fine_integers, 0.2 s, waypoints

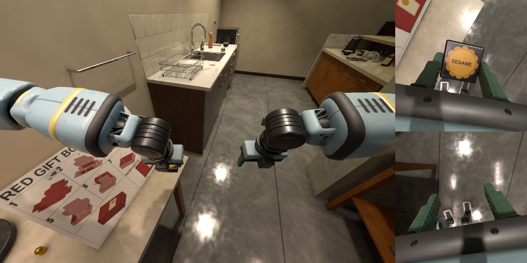R 442 -188 177, 24 0 -97, 0 -100 0, 70. L 443 97 172, 33 0 -94, -1 -100 0, 55. Base. Head 0 42. Camera 172 0 570, 74 0 -67, 0 -100 0
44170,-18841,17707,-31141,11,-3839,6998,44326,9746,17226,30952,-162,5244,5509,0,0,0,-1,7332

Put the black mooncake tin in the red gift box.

44173,-18850,17708,-31141,14,-3840,6998,44306,9747,17233,30952,-169,5250,4818,-142,22,27,-3,7332
